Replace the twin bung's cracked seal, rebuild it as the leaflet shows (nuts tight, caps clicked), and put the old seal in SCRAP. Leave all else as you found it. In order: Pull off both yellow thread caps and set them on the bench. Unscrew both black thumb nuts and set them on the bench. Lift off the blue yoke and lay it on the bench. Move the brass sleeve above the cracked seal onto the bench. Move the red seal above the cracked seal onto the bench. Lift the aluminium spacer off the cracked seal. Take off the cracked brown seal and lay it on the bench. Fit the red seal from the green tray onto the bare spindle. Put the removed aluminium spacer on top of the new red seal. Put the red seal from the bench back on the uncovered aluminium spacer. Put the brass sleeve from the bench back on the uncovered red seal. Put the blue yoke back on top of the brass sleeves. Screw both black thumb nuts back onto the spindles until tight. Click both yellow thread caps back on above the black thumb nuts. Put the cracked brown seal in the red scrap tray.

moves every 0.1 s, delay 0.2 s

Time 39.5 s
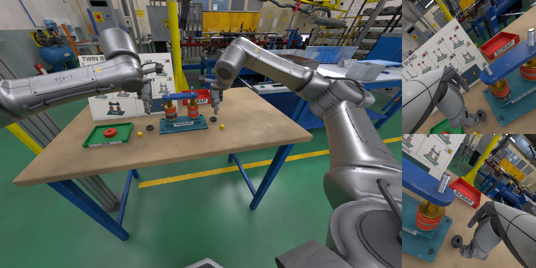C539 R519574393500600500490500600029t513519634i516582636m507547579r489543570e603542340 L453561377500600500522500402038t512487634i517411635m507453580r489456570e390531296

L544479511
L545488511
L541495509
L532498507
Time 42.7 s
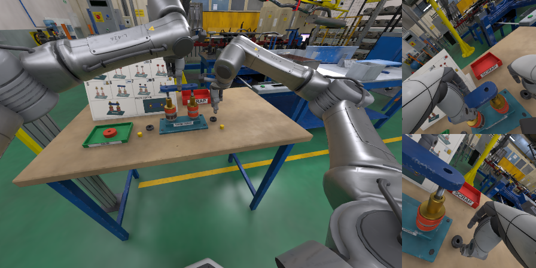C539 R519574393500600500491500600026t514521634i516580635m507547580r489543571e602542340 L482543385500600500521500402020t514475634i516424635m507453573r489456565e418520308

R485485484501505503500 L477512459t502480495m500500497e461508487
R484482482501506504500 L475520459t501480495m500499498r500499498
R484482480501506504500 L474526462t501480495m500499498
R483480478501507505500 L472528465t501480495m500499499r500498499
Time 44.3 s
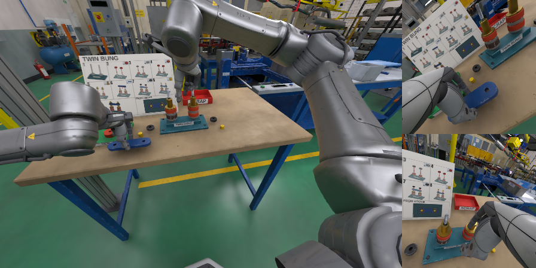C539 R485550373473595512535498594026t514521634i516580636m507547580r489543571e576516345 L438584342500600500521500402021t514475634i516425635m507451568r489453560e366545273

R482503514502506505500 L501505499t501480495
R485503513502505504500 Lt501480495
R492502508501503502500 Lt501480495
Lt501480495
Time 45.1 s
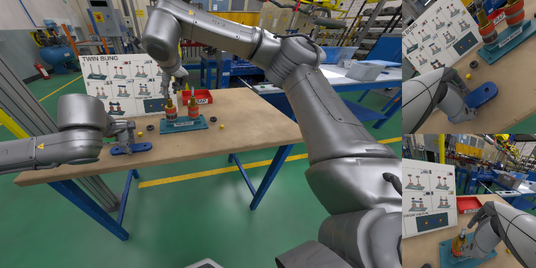C539 R474552381467593518546500589026t514521634i516580636m507547580r489543571e564518347 L438589342500600500521500402020t514475634i516424635m507451568r489453560e366549273

R502500499 Lt501480495
Lt501480495
Lt501480495
Lt501480495
Lt501480495
Lt501480495
R499503500t500503501i500496500 Lt500490498i501510498
R497511502t501504501i500495500 L501500499t500499500i500501500
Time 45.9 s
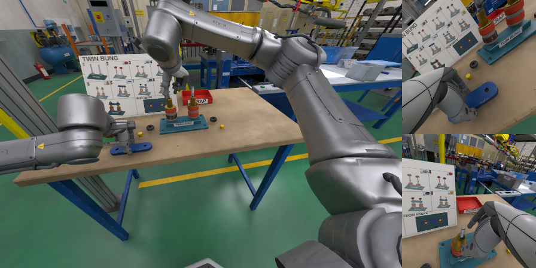C539 R474552381467593518546500589026t514521634i516580636m507547580r489543571e564519347 L438589342500600500521500402020t514475634i516424635m507451568r489453560e366549273

R495516503t501504500i500495500 L500499499t500501500i500499500
R494517503t501505500i500494500
R496512501t501505500i500495500 Lt500500499i500499500
Ri500494500 Lt500501500i500499500
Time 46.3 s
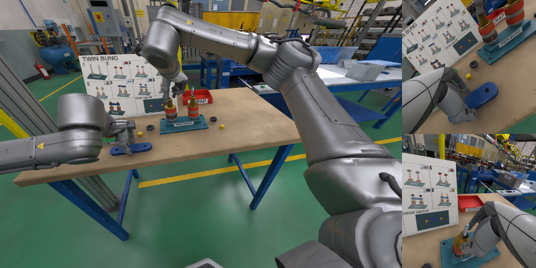C539 R472558382467593517546500589018t515526634i516574636m507547580r489543571e562522348 L438588342500600500521500402024t514477634i516423635m507451568r489453560e366549273

R500500499t501504500i500494500 L501496499t499504500i500494500m500500501
Rt501505500i500494500 L501491499t499508500i500490500m500501506r500502505
Ri501494500 L501484499t499506500i500493500m500502508r500503507
Rt500503499i501495499 L501477499t500503500i500497500m500502508r500503507
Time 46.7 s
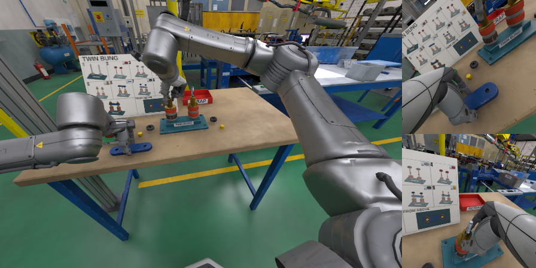C539 R471560382467593518546500589011t515531634i516568636m507547580r489543571e562522349 L438587342500600500521500402030t513481634i516418635m507452569r489454561e366548273

Rt501510497i502488496m500500498r500501498 L501474499m499500506r500501506e502480500
Rt502518494i503481493m500500496r500500497 L501474500m499500504e503481501
Rt502521493i503480492r500500497 L501479500
Rt502521493i503480492m500500497r500500497 Lm500500502r500500501
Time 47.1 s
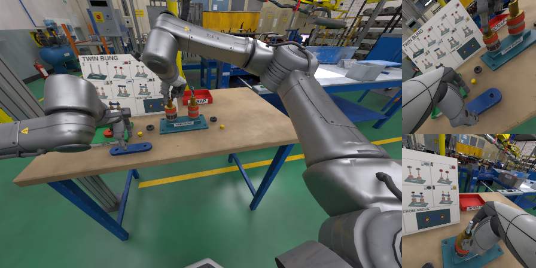C539 R471560382467593518546500589009t515531634i517566636m507547579r489544570e562522349 L438578342500600500521500402034t513484634i516415635m507453578r489457569e366542273

Rt502520494m500500497r500500497
Rt502520494m500500497r500500497
Rt502520494m500500497r500501497
Rt502521494m500500497r500501497
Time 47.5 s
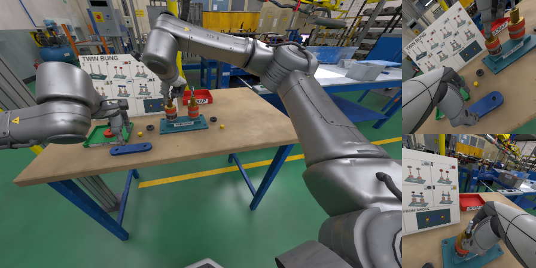C539 R471560382467593518546500589008t516532634i517566635m507548575r489543566e562522349 L438575342500600500521500402034t513484634i516415635m506453580r489456571e367539273

Rt502521494m500500497r500501497
Rt502521494m500500497r500501497 L502499499
Rt502521494m500500497
Rt502520494m500501497r500501499
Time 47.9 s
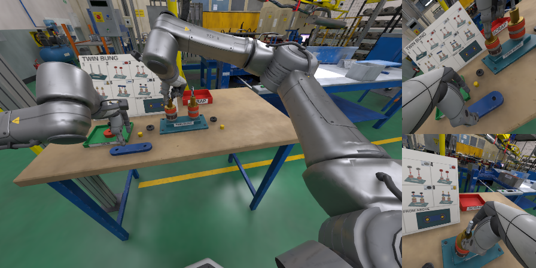C539 R471560382467593518546500589008t516532634i517566635m507548571r489545562e562522349 L439575342500600500521500402034t513484634i516415635m506453580r489456571e367539273

Rt502521493r500502499
Rt502521493
R501497499t502521493 Lt500502500i500498500
R501487499t502520494 L501499500t499505500i500494500
R501475499t502520494 L502498500t499508500i500492500
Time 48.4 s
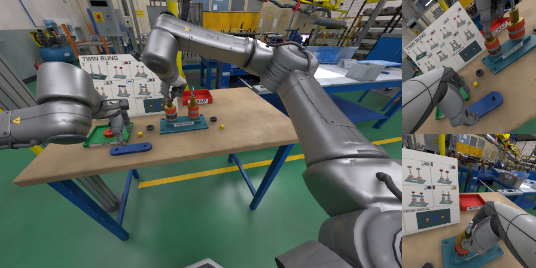C539 R471560382467593518546500589009t516532634i517566635m507549568r489547560e562522349 L439575342500600500521500402034t513484634i516415635m506453580r489456571e367539273

R501465498t502520494
R501458498t502520494 L501499499
R501456499t502520494
R503459498t502520494e498478491
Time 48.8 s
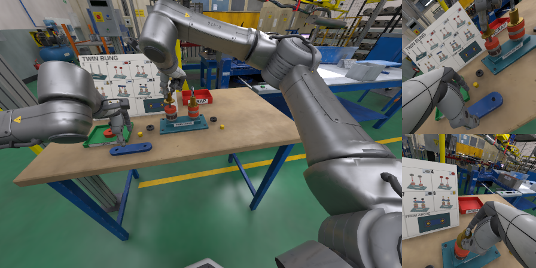C539 R471551382467593518546500589009t516532634i517566635m507549568r489547560e562518347 L439574343500600500521500402044t512491634i516407636m506453580r489456571e367539273

R516478492t502520494e514482491
R530499486t502520493e530494495 L502498500501499499500
R539516483t502520493 L507496507501497498500
R540525482t502520493 L512494514502495497500
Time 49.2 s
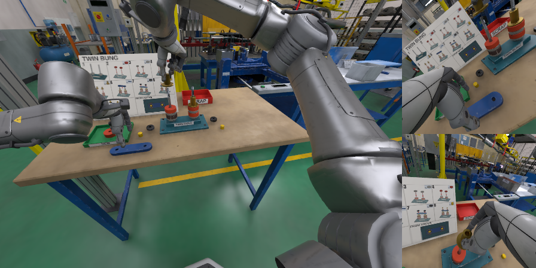C539 R476536380467593518546499589009t516532634i517566635m507549568r489547560e568508343 L439574343501600500522500402046t512492634i516407635m506453580r489456571e368539274

R540530483t502520494 L516492520503493495500
R539530483t502520494 L519491522503491494500
R537532483t502520494 L520490524504490493500
R535535483t502521494 L521489526504490493500
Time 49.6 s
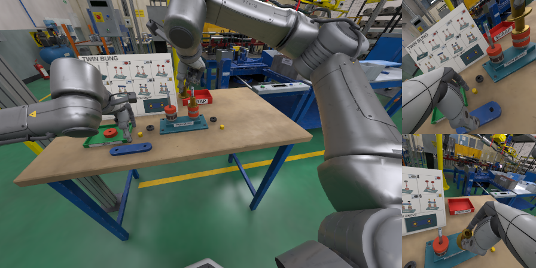C539 R492547373467592518546499589009t516532634i517566635m507549568r489547560e585514341 L444572350507600503530501405046t512492634i516406635m506453580r489456571e373540281

R532538484t502521494 L521489526504490493500
R529539486t502521493 L521489526505490493500
R524540488t502521493 L521489526505490492500
R518540491t502521493 L521489526504490492500
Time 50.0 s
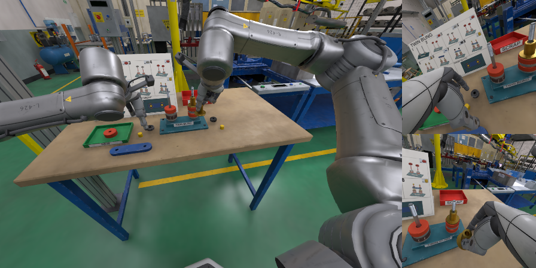C539 R507563367467592518546499589009t515532634i517566635m507549568r489547560e599521338 L454568362516598510545502410046t512492634i516406635m506453580r489456571e382540291

R510535494t502520493 L520491524504490493500e524498518
R503527497t502520494 L518491522504490494500
R500518498t502521493 L516491520504491494500
R499511498t502521493 L513492517504493495500
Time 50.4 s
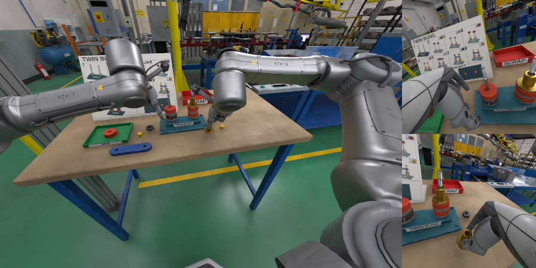C539 R513578364467593518546500589009t516532634i517566635m507549568r489547560e604527337 L462564372524596517556501417046t512492634i516406635m506453580r489456571e390540298

Rt502521493 L508495509503496497500
R499500499t502521493
Rt502520494
Rt502520494
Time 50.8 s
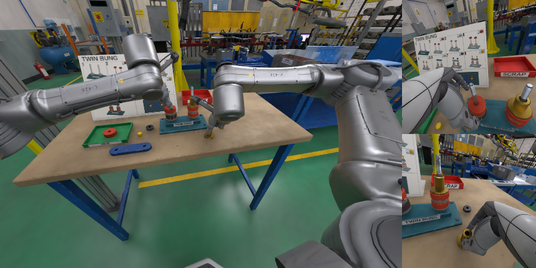C539 R514584364467593518546500589009t516532634i517566635m507549568r489547560e603530338 L468561380528593524565500424046t512492634i516406635m506453580r489456571e397539302

Rt502520494
Rt502520494
Rt502520494
Rt502520494 L498498499
Rt502520494
Rt502520494
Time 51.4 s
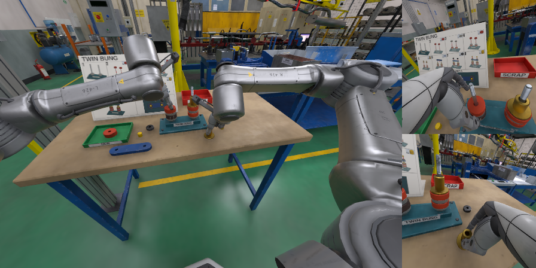C539 R514584364467593518546500589009t516532634i517566635m507549568r489547560e603530338 L468561380528593524565500424046t512492634i516406635m506453580r489456571e397540302

Rt502521493
Rt502520493
Rt501510497i502490497 L501504499t500499500i500503500
R500498499t500500501i500499500 L503511501t501497500i500505500
Rt500499500i500501500 L505516503
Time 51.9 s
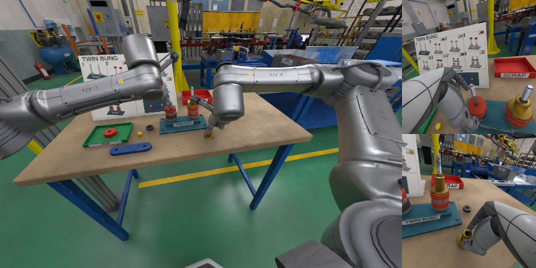C539 R514584364467593518546500589009t516532634i517566635m507549568r489547560e603530338 L468561380528593524565500424046t512492634i516407635m506453580r489456571e397539302

L505516503i500505500
Rt500500499i500501499 L504513502t501497500i500505500
Ri500501500 Li500505500
R500496498t499496500i499505500m500500501 Li500505500
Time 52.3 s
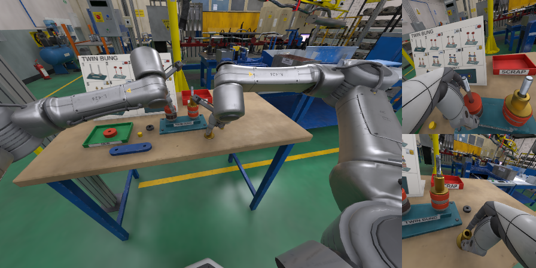C539 R514584364467593518546500589012t515530634i517568635m507549568r489547560e604530338 L470568382528593524565500424039t512489634i516414635m506453580r489456571e399544304

R502491497t499493500i500509500m500501504r500498505 Lt501498500i500505500
R504485496t499494500m499499507 Lt501498500i500505500
R506479495t500498500m499496506r500499506 Lt501497500i500505500
R505475495i500501500m499498508r500499506 Lt501497500i500501500
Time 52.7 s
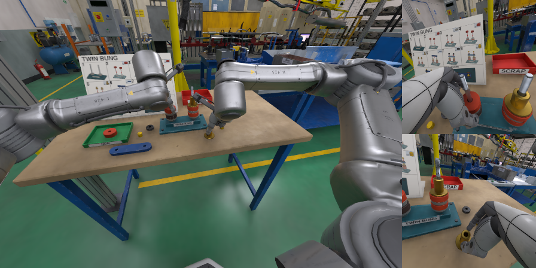C539 R515581363467593518547500589022t514524634i516575635m507549572r489545564e605528337 L470568382528593524565500424034t513486634i516419636m507453580r489456571e399544304

R503474497r500499505 Lt501496500
R501480498m500500503r500498504e502490496 Lt501496500
R500490498m500501502r500499502e500494498 Lt501496500
Lt501496500
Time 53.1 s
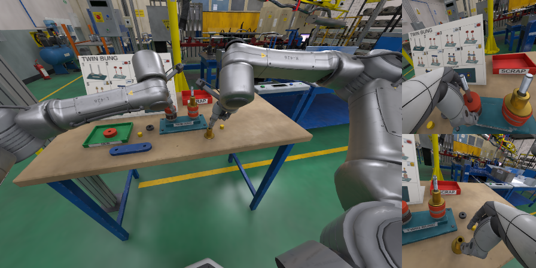C539 R517571362467593518546500589021t514524634i517577635m506546579r489544570e607523334 L470568382528593524565500424030t513482634i516419636m507453580r489456571e399544304

Li500506499m500500499
Lt500489498i501514497m500500497r500500498
Lt501482496i502521495m500500496r500500497
Lt501480496i502520495r500500497
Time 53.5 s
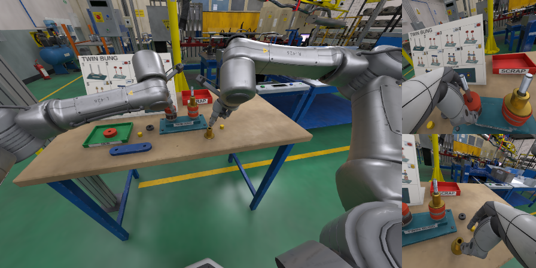C539 R517571362467593518546500589021t514524634i517577635m506547580r489543571e607522334 L470568382528593524565500424028t513481634i516419635m507453580r489456571e399544304

R498499498 Lt501480496i502520495m500500497r500500497
Lt501480496m500500497r500500497
Lt501481496m500500497r500500497
R499499499 Lt501481496i503520496m500500497r500499497
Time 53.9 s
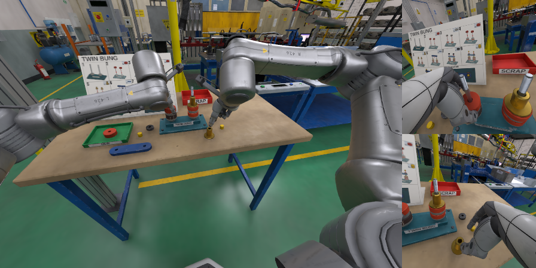C539 R516571362467593518546500589021t514524634i517577635m506547580r489543571e607522334 L470568382528593524565500424026t514480634i516421635m507453575r489456567e399544304

Lt501481496m500500497r500499497
Rt500498500i500502500 L499497498t501481496m500500497r500499497
R499499498t499494500i500506500 L499487498t500481496m500500497r500499497
R497498498t499491500i500509500 L499474499t500481496m500499497
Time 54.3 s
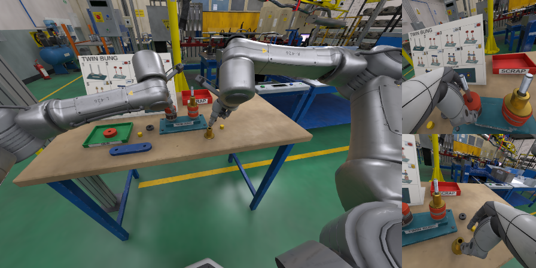C539 R516571362467593518546500589022t514524634i517577635m506547580r489543571e607522334 L470568382528593524565500424026t514479634i517421635m507453571r489455563e399544304

R491497496t498489500i499511500 L499463499t500481496r500499499e505476500
R485497495t498491500i499509500 L499457498t500481496r500499499
R480496495i500506500 L499454498t500481496m500499499
R477495496 L498456498t500481496
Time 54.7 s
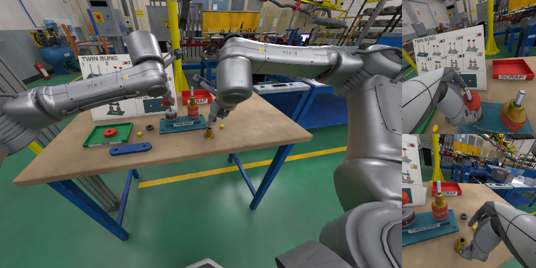C539 R514570361467593518546500589037t513514634i516588635m506547580r489543571e605522335 L470556382528593524565500424026t514480634i517422635m507452568r489454561e400538304

R473495498 L490464493t500481496
R471495500 L479475487500499500500t500481496
R470495504 L466494482500497500500t500481496e473500484
R471495508 L459511478500497500500t500480496e464510479
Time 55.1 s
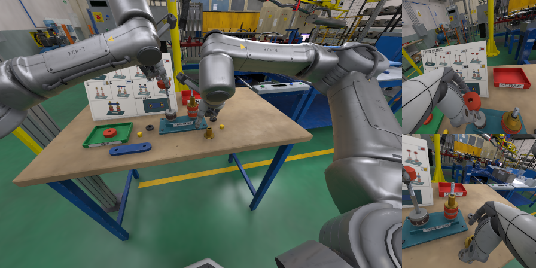C539 R503569360467593517546500589043t512510634i516592635m506547580r489543571e594521340 L467540380528593524565500424027t514480634i517422635m507451568r489454560e401528302

R471495510 L456519476500497500500t500480496e460516475
R471495510 L456520476500497500500t500481496
R472495510 L456520476499497500500t500481496
R474495512 L456521476499497500500t500480496
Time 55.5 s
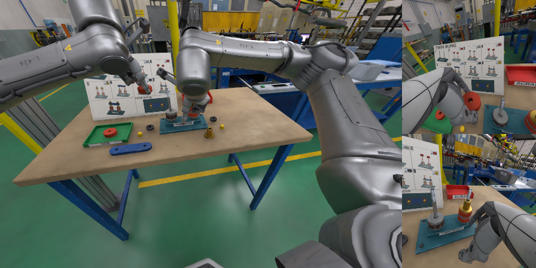C539 R491567364467593517547500589043t512510634i516592635m506547580r489543571e582521345 L450544371527593526568501427027t514480634i517422635m507451567r489454560e387530293

R476496515 L456521476t500480496
R479496518 L457521476499497500500t500480496e468512462
R483497519 L457520476499497500500t500480496e471512461
R487497518 L457519476500497500500t500480496e474511459
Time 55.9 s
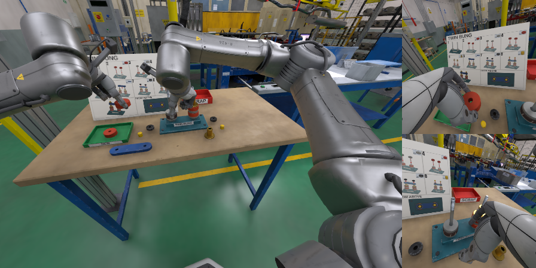C539 R480565371468593517546500589043t512510634i516592635m506547580r489543571e571521347 L431554361526593527571500430027t514480634i517422635m507451567r489454560e372538279

R491498518 L457519476500497500500t500480496
R494499516 L457520476499497500500t500480496
R498499510 L457520476499497500500t500480496
L457519476499497501500t500480496
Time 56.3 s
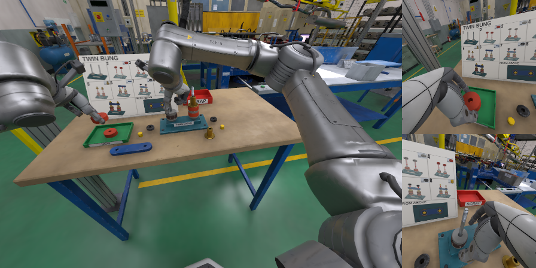C539 R474565379468593517546500589043t512510634i516592635m506547580r489543571e565522348 L412563351525592528574500433027t514480634i517422635m507451567r489454560e360542260

L457519476500497501500t500480496
L459520477500497500500t500480496
L462523479500497500500t500480496
L467526482500497500500t500480496e497497465
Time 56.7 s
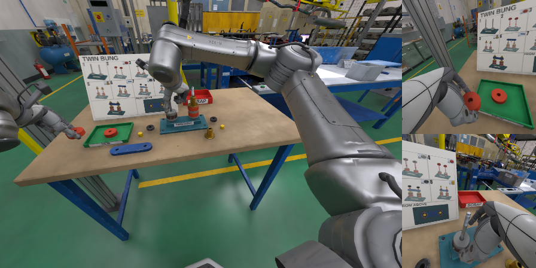C539 R474565381467593518546500589043t512510634i516592635m506547580r489543571e565522349 L390573340524593529578500437027t514480634i517422635m507451567r489454560e352544234

L480528488t500480496
L494526495t500480496
L500520499t500480496
L501513500t500480496
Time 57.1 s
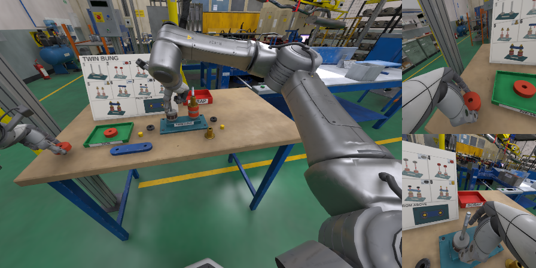C539 R474565381467593518546500589043t512510634i516592635m506547580r489543571e565522349 L380584335523593530579500439027t514480634i517422635m507451567r489454560e351544223

L501505499t500480496
Lt500481496
Lt500481496
L501501500t500481496
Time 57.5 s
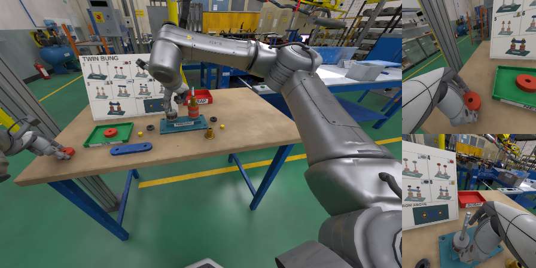C539 R474565381467593518546500589043t512510634i516592635m506547580r489543571e565522349 L380588335523593530579500439027t514479634i517422635m507451567r489454560e350547223

Lt500481496
Lt500480496
R502499500 Lt500481496
Lt500481496
Lt500481496
Lt500481496
Lt500481496
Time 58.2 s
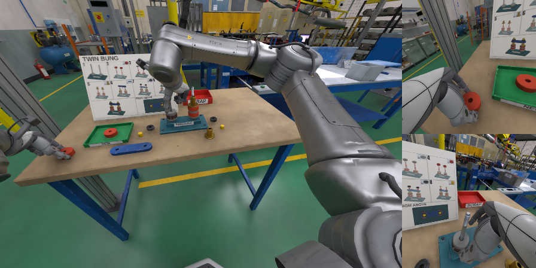C539 R474565381467593518546500589043t512510634i516592635m506547580r489543571e565522349 L380588335523593529579499439027t514480634i517422635m507451567r489454560e350547223

Lt500480496
R500504500t501503500i500496500 Lt500490498i501510498
R498511502t501505500i500495500 L501499499t500500499i500501500
R496516503i500495500 Lt500501500i500499500
R495517503i500495500
R496512501i500495500 Lt500500501i500499500
